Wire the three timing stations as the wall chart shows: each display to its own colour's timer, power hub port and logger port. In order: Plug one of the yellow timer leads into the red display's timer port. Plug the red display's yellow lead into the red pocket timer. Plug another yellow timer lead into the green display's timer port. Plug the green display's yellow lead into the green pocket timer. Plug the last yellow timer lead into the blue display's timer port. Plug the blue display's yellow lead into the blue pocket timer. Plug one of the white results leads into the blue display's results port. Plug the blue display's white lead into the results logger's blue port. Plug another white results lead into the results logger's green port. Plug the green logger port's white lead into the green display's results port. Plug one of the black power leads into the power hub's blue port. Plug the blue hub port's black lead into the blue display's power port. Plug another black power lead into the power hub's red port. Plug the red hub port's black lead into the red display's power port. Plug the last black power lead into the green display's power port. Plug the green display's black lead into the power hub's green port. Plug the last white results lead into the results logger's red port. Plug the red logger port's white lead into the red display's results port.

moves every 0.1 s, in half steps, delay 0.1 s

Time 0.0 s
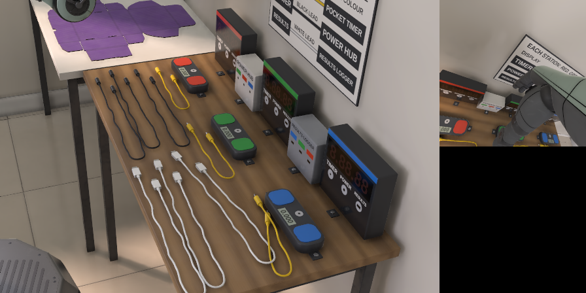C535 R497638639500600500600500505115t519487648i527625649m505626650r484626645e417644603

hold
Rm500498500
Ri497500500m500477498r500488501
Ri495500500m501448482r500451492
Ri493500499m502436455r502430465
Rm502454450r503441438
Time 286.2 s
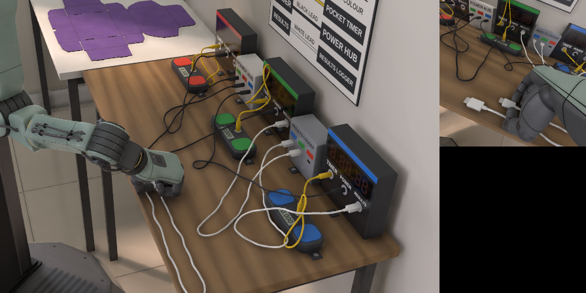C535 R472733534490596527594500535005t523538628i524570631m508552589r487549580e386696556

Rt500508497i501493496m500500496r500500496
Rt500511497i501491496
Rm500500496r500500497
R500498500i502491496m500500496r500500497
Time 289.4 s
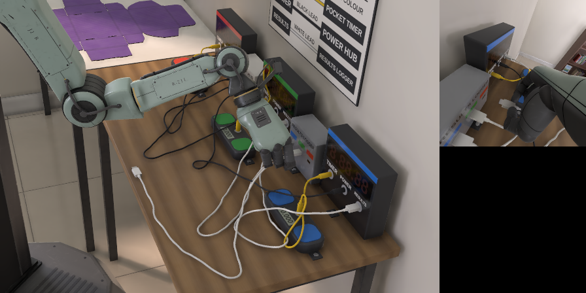C535 R545718540528595512533502406003t522539628i524570631m508554576r486552567e433686556

hold
R498502499t502511495i502488494
Rt501508497i501492496
Rt501505498i501494497
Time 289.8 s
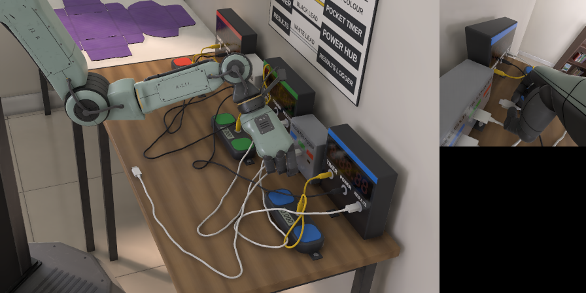C535 R546721540528595512533502406004t522539628i524570631m508554576r486552567e432686556

hold
R504498501498502499500
R517496506
R528496511496502499500
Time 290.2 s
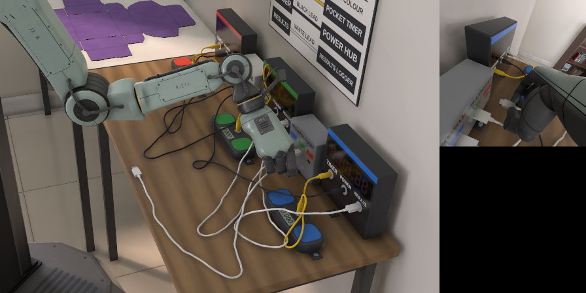C535 R547720541528595511532501405004t522539628i524570631m508554576r486552567e434685556

R528496511
R524496509
R521498508
R515498506
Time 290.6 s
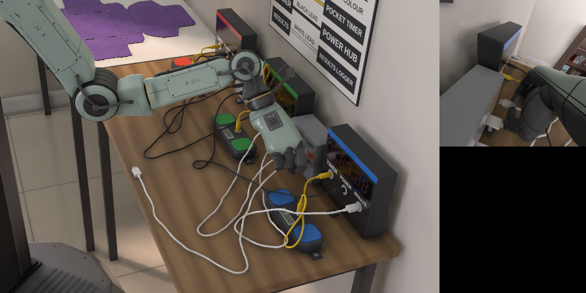C535 R553720543529595509532500405004t522539628i524570631m508554576r486552567e439683558

hold
R504498501t501506498
Rt502507497i502492496
Rt502509497i502491495
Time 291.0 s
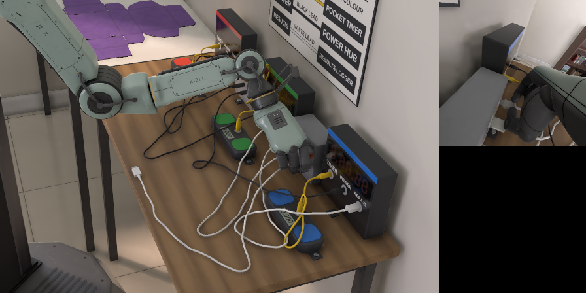C535 R554720543529595509532500405004t522539628i524570631m508554576r486552567e440682558

Rt503513494i503487492m500500501r500500501
R505500504504502501500t503522489i504479486m500500502
R509500505506502502500t504528484i505473481m500500501
R511498506506504502500i505473480
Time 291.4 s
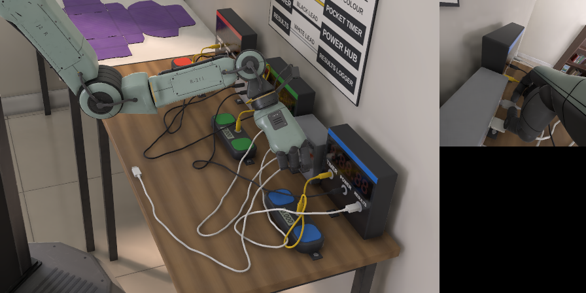C535 R554720543528595511531501405003t521540628i525570631m508554577r486552568e441682558

R512498509504504501500t506528483i506472480m500500499
R513498511496504499500r500500499
R515498512491504496500i507471479
R517498513488502493500
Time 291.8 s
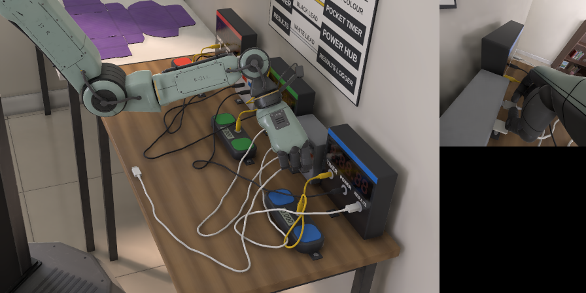C535 R555719543528595509527501404002t519540628i524570632m508554576r486552568e442681559

R518498513489502494500
R517498513
R515498510504500501500
R514500509507498503500
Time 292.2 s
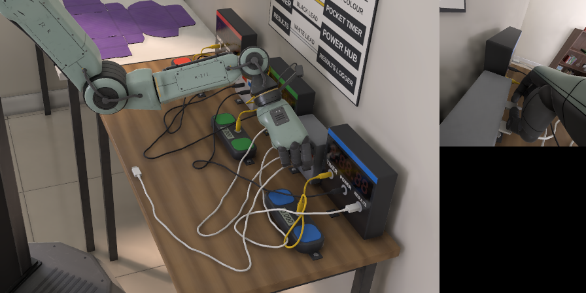C535 R556719544531595503525495403002t518541628i524571632m508554576r486552567e443680560

R512500509506498502500
R508498507
R506500507501496498500
hold
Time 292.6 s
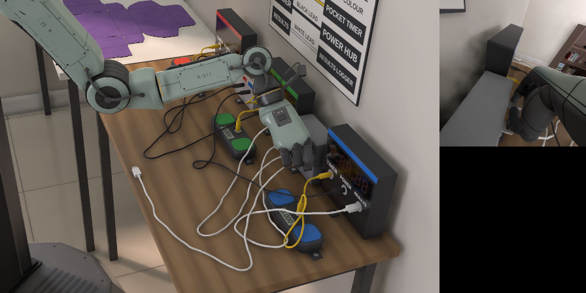C535 R557719544530595507526499403002t518541628i524571632m508554576r486552567e443680559

hold
Rt507525485i506473481
R505500504t503512494i503487493
R503500503502498501500t500499500i500499500
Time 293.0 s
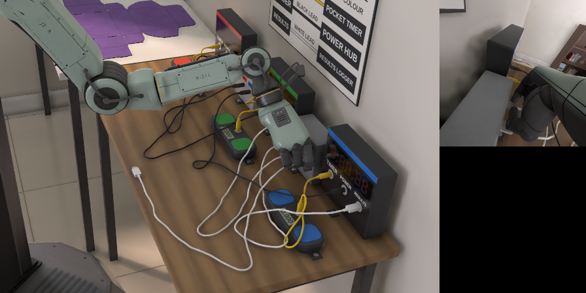C535 R557719544530595507527499404002t519541628i524571632m508554576r486552567e443680559

R499498502502496501500i499501500
R489490494500494500500
R474486484499492502500
R456488481500484500500t500499500i500501500
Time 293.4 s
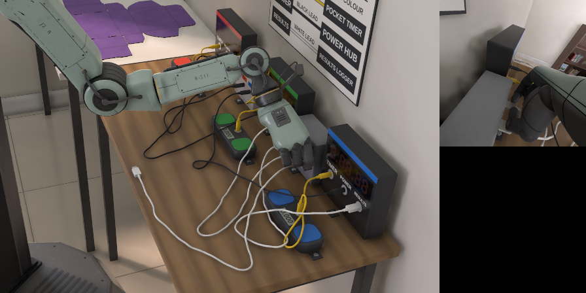C535 R555718544529595509530499405003t519540628i524571633m508554576r486552567e440682558

R442496485501474498500t501496500i500505499m500499504r500499504
R425502489501462498500t502492501i499508499m500499508r500499506
R408506493500452500500t502493500i499507498m500498509r500499506
R399508496503446499500t502497500m500500507r500499506
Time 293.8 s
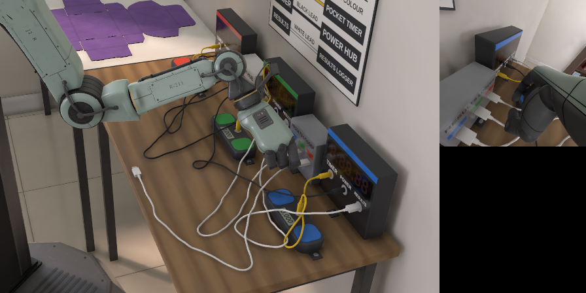C535 R540717541527595515552499414011t520534629i523577632m508552582r487550572e420691554

R395508495503444499500m499500505r500499506
R395510495503444499500t501501500m499501504r500498505
R399510496503446499500r500499503
R403508498503446499500i500499500
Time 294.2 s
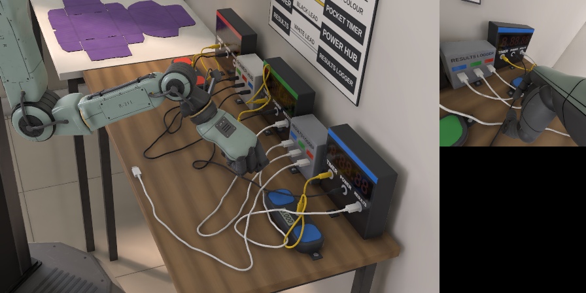C535 R517719541519595526582499443014t522533628i523580630m508552589r487549579e396696552

R403508498504446501500i500499500
R401510495504446501500
R401510495504446501500
R398510498504444501500
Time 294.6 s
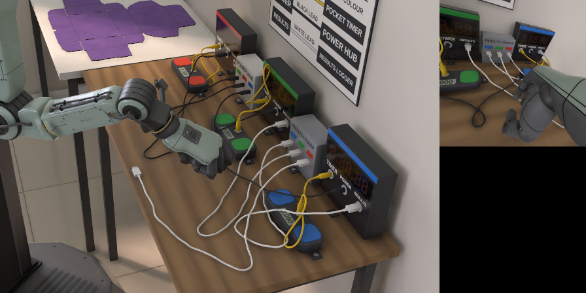C535 R495721540507594533598499481013t522533628i523579630m507552589r487549579e384696556

R394510499503440503500
R392510498503440503500
R401508497503444503500
R413508497502450505500
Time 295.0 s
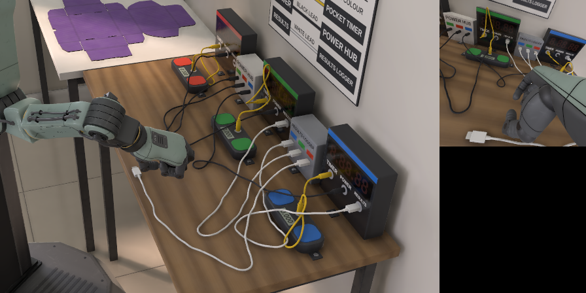C535 R471722540493594534597498525013t522533628i523579630m507552589r487549579e382695560

R437506498502464505500
R460504500502476505500
R478504500
R494502498500496504500
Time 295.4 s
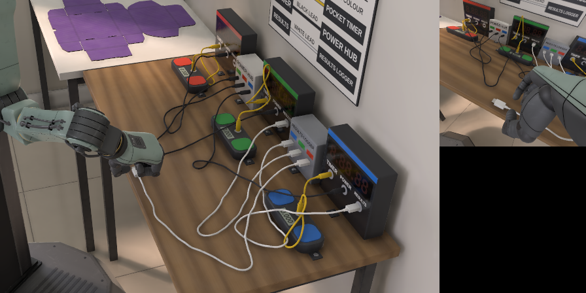C535 R458723540484593532588499547013t522533628i523579630m507552589r487549579e383695560

hold
hold
R504512512502498501500
R506522524502494501500
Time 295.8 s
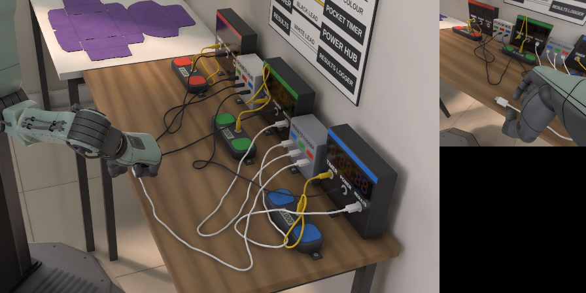C535 R458724540482593532588500548013t522533628i523579630m507552589r487549579e383695559

R508532529499494502500
R508538529500494500500
R505536521
R502528507
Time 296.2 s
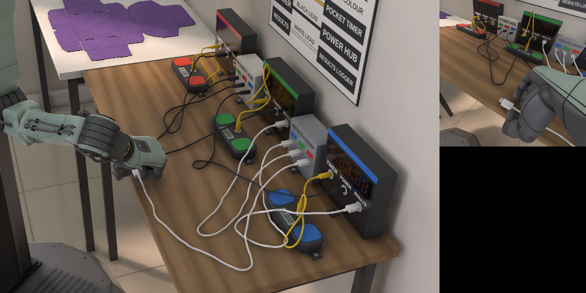C535 R459731546480593532585501552013t522533628i523579630m507552589r487549579e381695560

R500516500
Rt500501501i500499501
Rt499504501i500496501
hold
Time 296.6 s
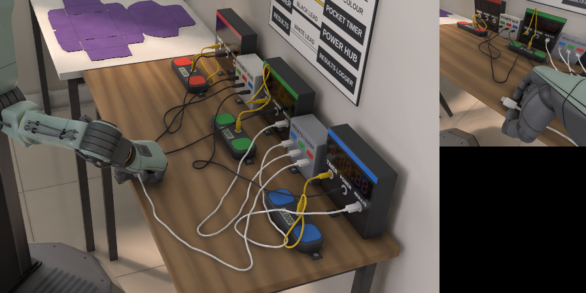C535 R460733546481593532585500552012t523534628i523578630m507552589r487549579e380695560

Ri500496501
Ri500495500
Rt499503500
Ri500495500
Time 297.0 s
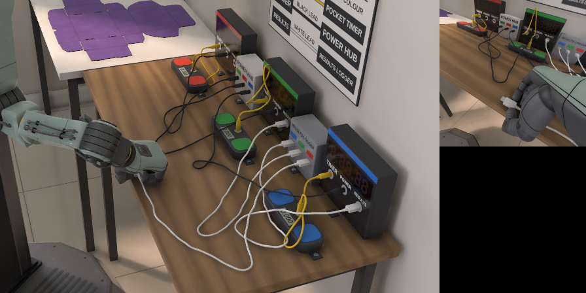C535 R459733546481593532585500552007t523537628i524574630m507552589r487549579e380695560

Rt499503501i500496501
Rt499499500i500499500
Rt500503499i501496498m500500498r500500498
Rt500507497i501493496m501500496r500500496
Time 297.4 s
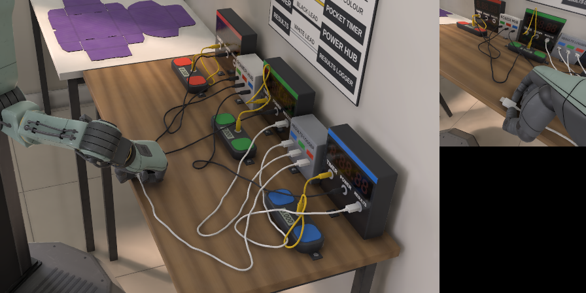C535 R460733546481593532585500552005t523538628i524571630m507552589r487549579e380695560

Rt500509497i501492496
Rt500509497i501492497m500500496r500500497
R500498500m500500496r500500497
R500490500m500500496r500500497
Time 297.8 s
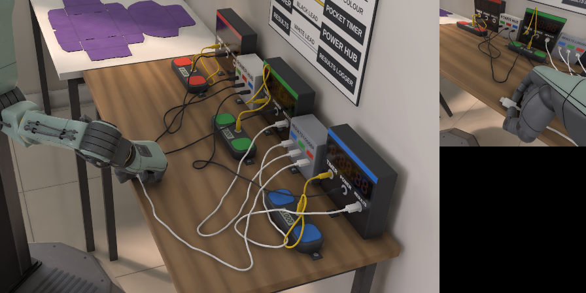C535 R459733546481593532585500552004t523539627i524570630m508553584r487549575e380695560

R500480500t501508498m500500496r500501497
R500476500t501505499i501495498m500500496r500501497
R500484500t501504499i501496498m500500496r500501497
Rm500500497r500501497
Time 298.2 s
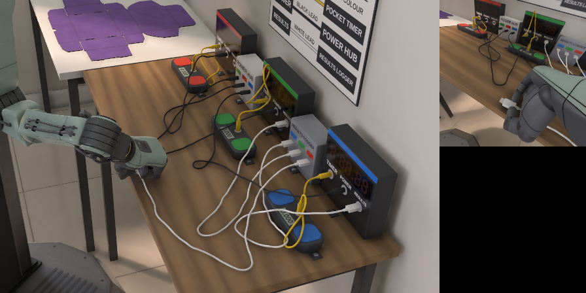C535 R459729546481593532585500552003t522539628i524570631m508553579r487550571e381695560

Rm500501498
Rm500501498r500501498
R500498500
R501480503r500501499
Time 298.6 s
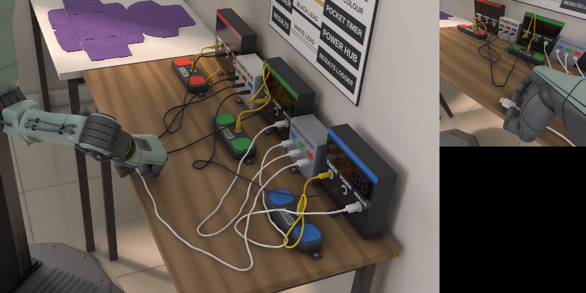C535 R460729546481593532585500552004t523539628i524571630m508554576r487551568e381695560

R507464511499504502500t501505499i501494498
R520464533499512504500
R533472555497520507500t501506498i501494497
R539480568499526508500t501507497i501493496
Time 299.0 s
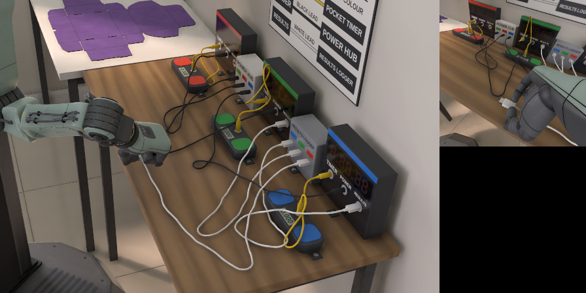C535 R464722553480593532590504544004t523539629i525570631m508554575r487552567e380695559

R541484573499528508500t501509496i501492495
R543486574499528508500t502510496i502490495
R543486574500528506500t501512495i502489494
R543486574500530506500
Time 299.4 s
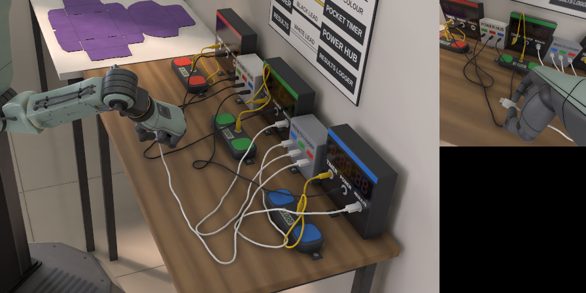C535 R474718572480592535597512522004t522539629i524570631m508554575r487552567e378695556

R545484574500530506500t502512495
R547484575502530507500
R547484580501530509500
R548484584501534509500
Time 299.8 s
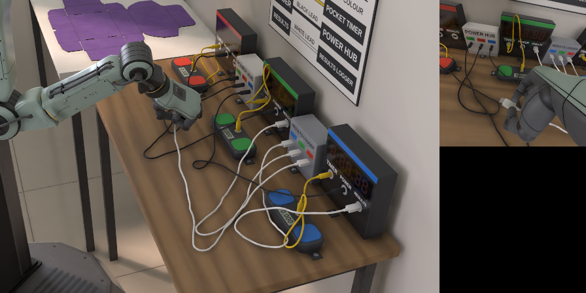C535 R483715587482591538598519502004t523539629i524570631m508554575r487552567e386696553

R548484588502536507500
R543484591503538503500
R536484592502540501500
R528486590501542498500
